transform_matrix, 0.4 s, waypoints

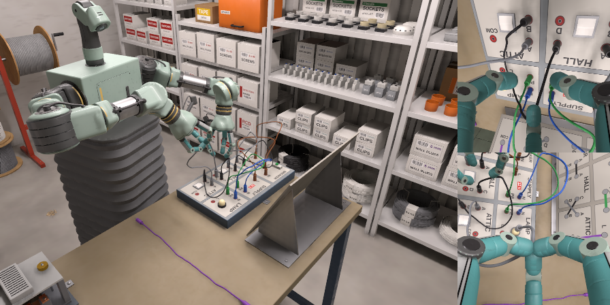R 481 -19 308, 38 52 -77, 81 -59 0, 0, tips 0 -9 134, 6 3 134, -6 3 134. L 438 154 174, 5 -27 -96, -27 92 -28, 41, tips 0 29 147, 24 -14 146, -25 -14 147. Base. Camera 1012 -833 841, -41 76 -50, 88 47 -1
right matrix: 0.456 0.806 0.377 0.481 0.618 -0.591 0.517 -0.019 0.640 -0.003 -0.768 0.308; gripper: 0.000; thumb: 0.000 -0.009 0.134; index: 0.006 0.003 0.134; middle: -0.006 0.003 0.134
left matrix: -0.962 -0.270 0.053 0.438 -0.274 0.922 -0.274 0.154 0.025 -0.278 -0.960 0.174; gripper: 0.041; thumb: 0.000 0.029 0.147; index: 0.024 -0.014 0.146; middle: -0.025 -0.014 0.147
base: 0.000 0.000 0.000

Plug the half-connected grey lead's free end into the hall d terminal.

right matrix: 0.456 0.807 0.376 0.482 0.618 -0.591 0.518 -0.019 0.640 -0.004 -0.768 0.307; thumb: 0.000 -0.002 0.129; index: -0.003 -0.002 0.127; middle: 0.003 -0.002 0.127
left matrix: -0.987 0.143 -0.080 0.498 0.162 0.908 -0.386 0.110 0.017 -0.393 -0.919 0.263; index: 0.025 -0.014 0.146; middle: -0.025 -0.015 0.146
